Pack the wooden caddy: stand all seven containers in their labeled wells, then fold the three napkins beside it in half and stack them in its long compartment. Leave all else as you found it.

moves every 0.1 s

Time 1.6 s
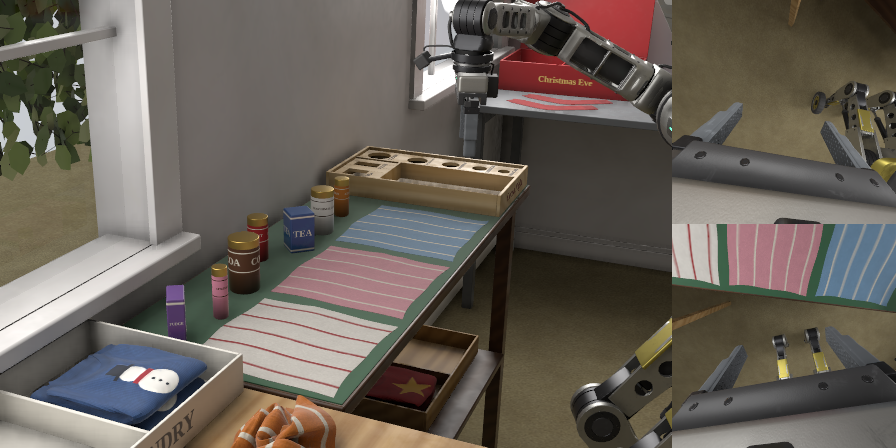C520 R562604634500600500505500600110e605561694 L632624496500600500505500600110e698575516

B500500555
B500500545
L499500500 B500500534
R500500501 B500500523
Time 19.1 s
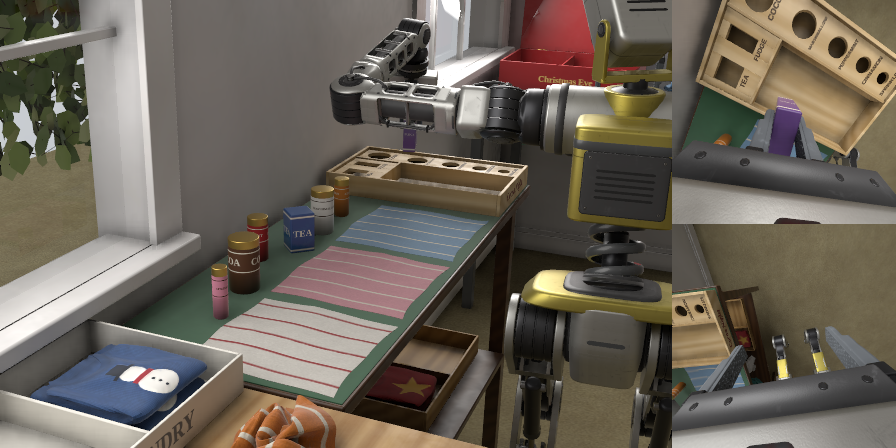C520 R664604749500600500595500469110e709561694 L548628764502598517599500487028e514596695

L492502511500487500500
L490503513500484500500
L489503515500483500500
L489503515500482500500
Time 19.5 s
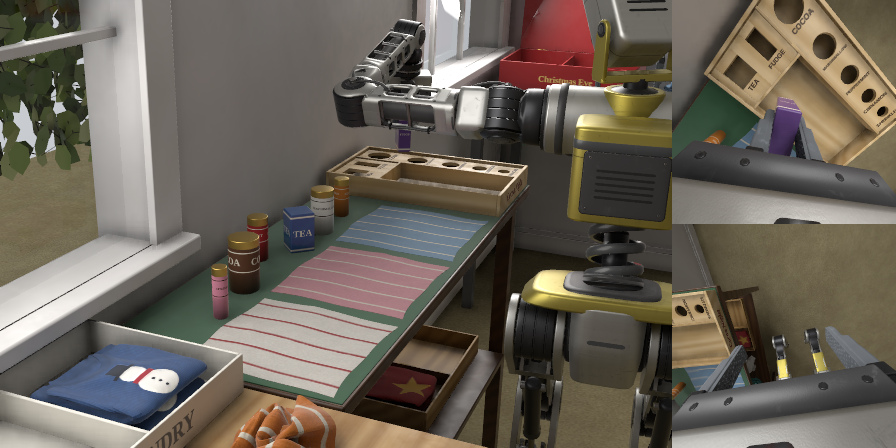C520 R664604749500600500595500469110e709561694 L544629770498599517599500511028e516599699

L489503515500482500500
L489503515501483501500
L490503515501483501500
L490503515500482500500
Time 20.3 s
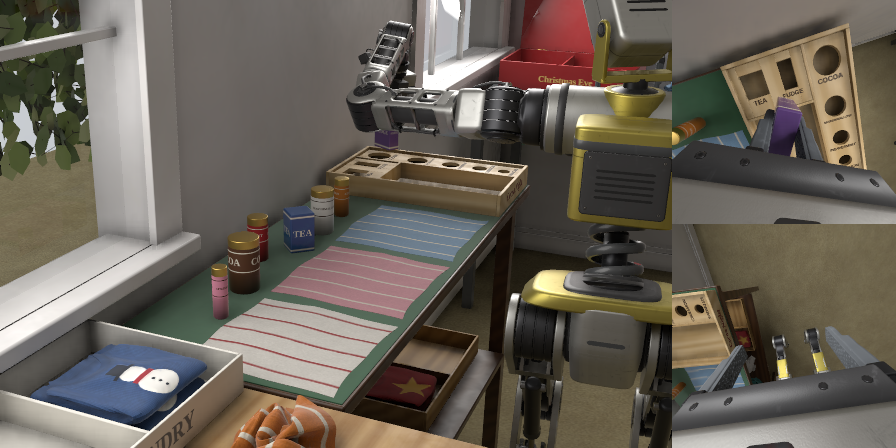C520 R664604749500600500595500469110e709561694 L534632784490599513580500560028e523603710

L490503514501483500500
L490503515501482500500
L489503515500482500500
L489503515500483501500
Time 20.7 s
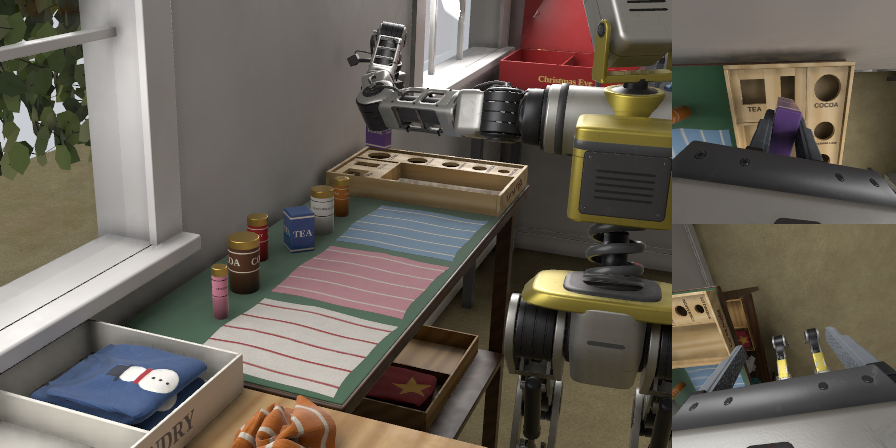C520 R664604749500600500595500469110e709561694 L529634790487599510561500580028e528604716

L490504515500483501500
L491512514501485500500
L492519512501489500500
L493519508500494500500
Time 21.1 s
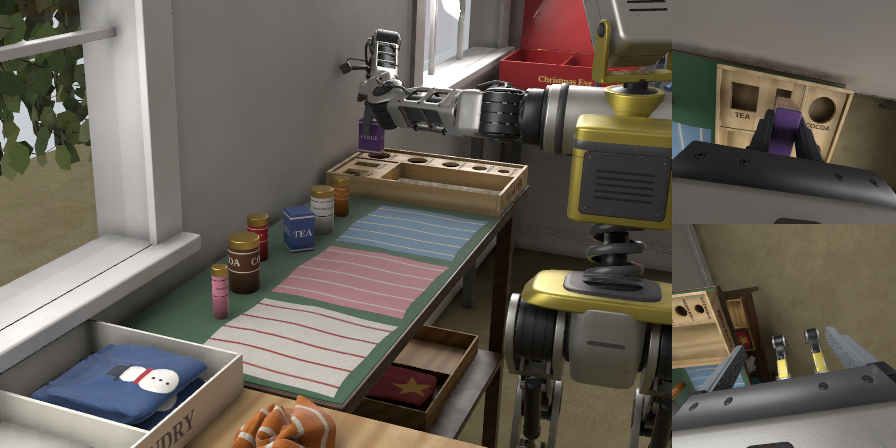C520 R664604749500600500595500469110e709561694 L526640796485599508544500590028e534605722

L496515505500497500500
L499508503
L500503501
hold
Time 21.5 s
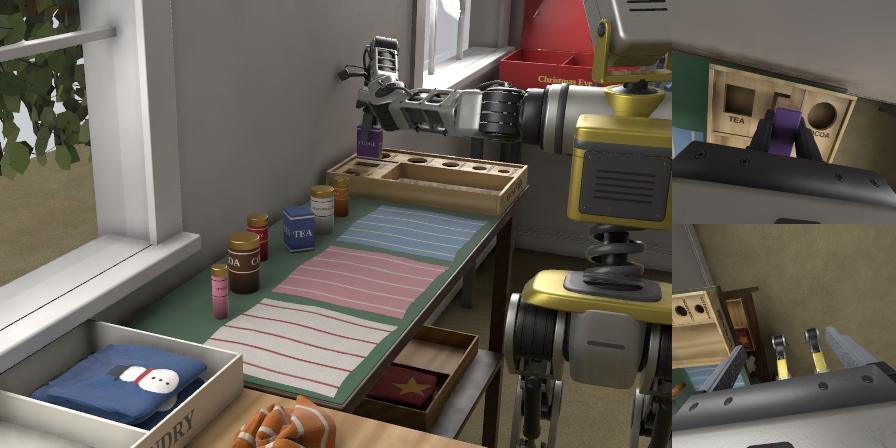C520 R664604749500600500595500469110e709561694 L525643797484599507542500591028e536606723

hold
L499501499
L497503498500499500500
L498505498
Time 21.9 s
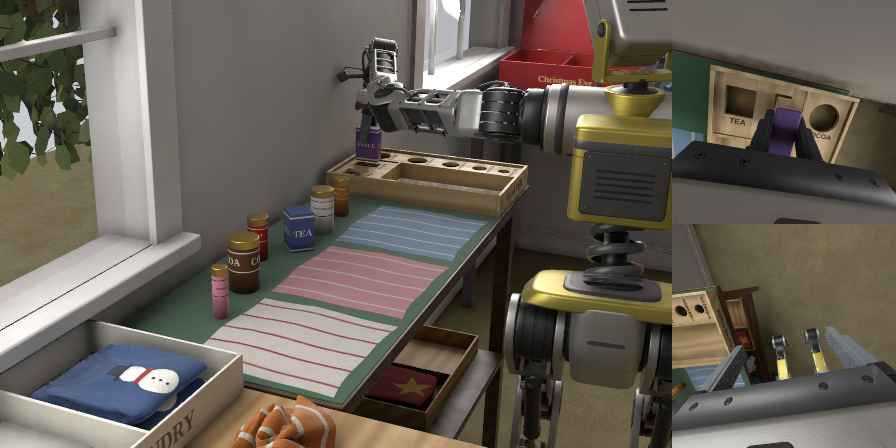C520 R664604749500600500595500469110e709561694 L524644796484599507541500591028e535606722

L499506499
L500506499
L500506499
L500507500
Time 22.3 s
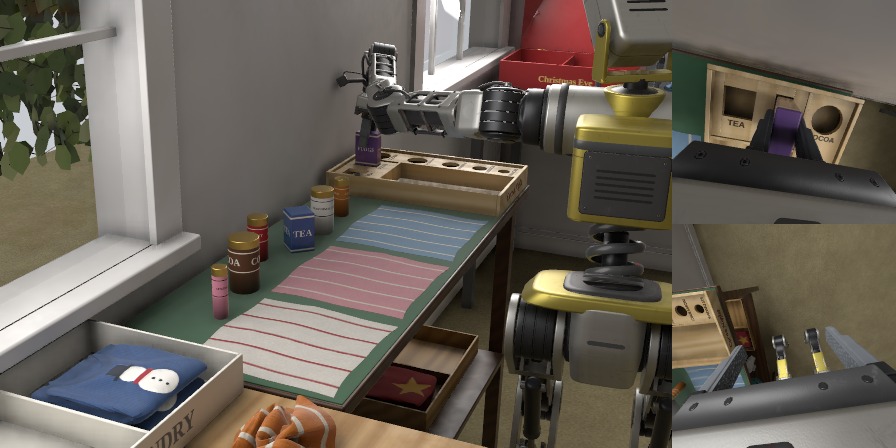C520 R664604749500600500595500469110e709561694 L524646796485599507541500591028e534608722

L499510500
L500516500
L500519500
L501519500
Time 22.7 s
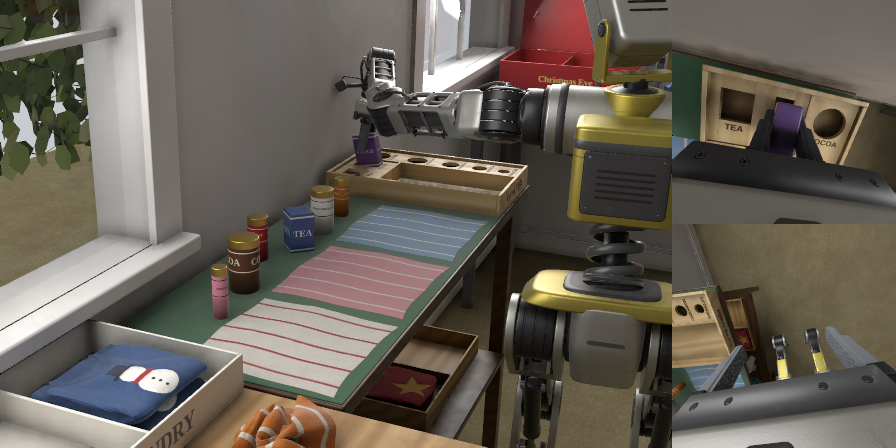C520 R664604749500600500595500470110e709561694 L523650796485598508541499591028e534609721

L502520500
L502515500
hold
hold
hold
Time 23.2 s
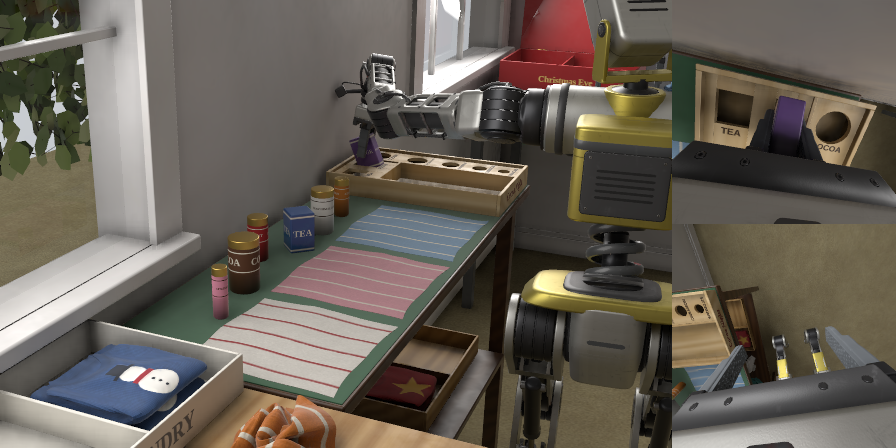C520 R664604749500600500595500469110e709561694 L523653796484598507541500591028e534610721

L502503499e497498498
L501500499500500501500
L500498499500500502500
L499497500500500502500
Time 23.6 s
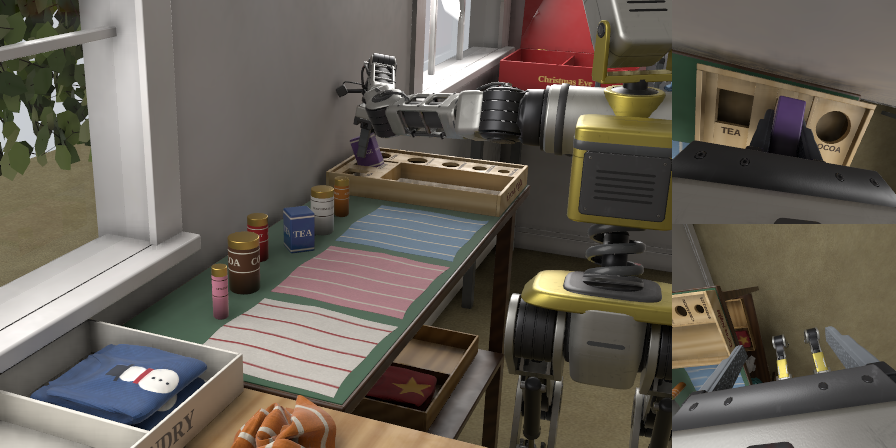C520 R664604749500600500595500469110e709561694 L523653796483598508541500591028e534609720

L498497500501500502500
L499498501502500503500
L499498501502500503500
L499498501501500503500
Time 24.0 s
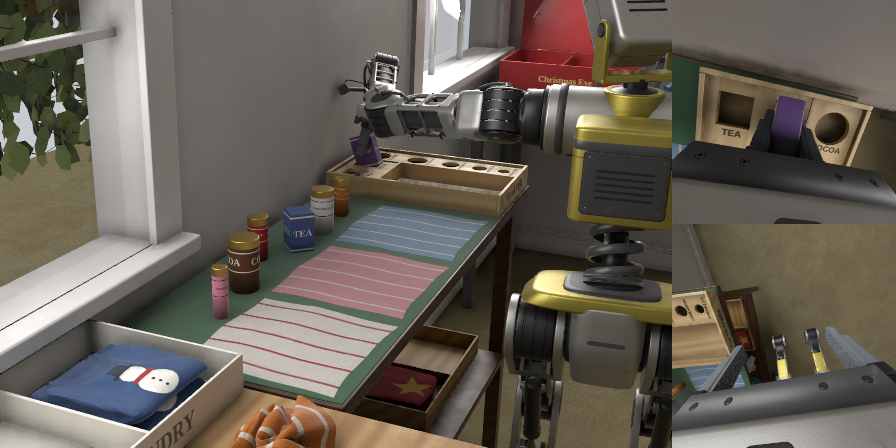C520 R664604749500600500595500469110e709561694 L523652796479597510541500591028e533609720

L499499500501500503500
L499499500501500502500
L499499500501500502500
L499499500501500503500
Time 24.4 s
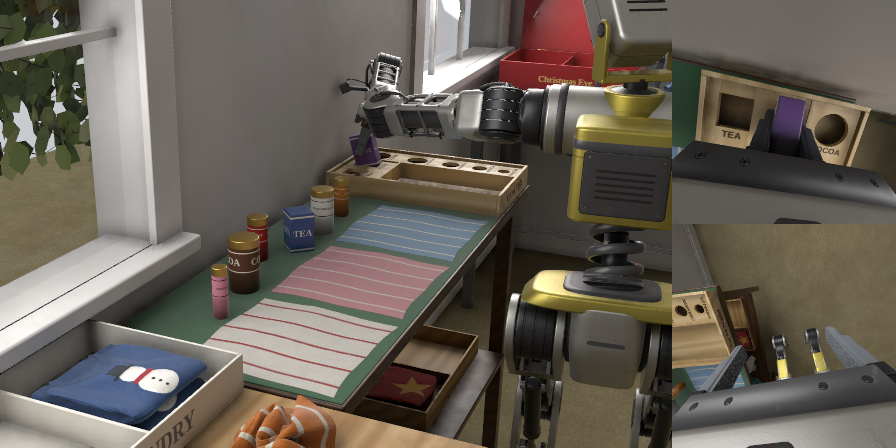C520 R664604749500600500595500469110e709561694 L522651796476596511541500591028e532609719

L499499500501500503500
L500498500502500503500
L500499500502500503500
L500499500501500503500
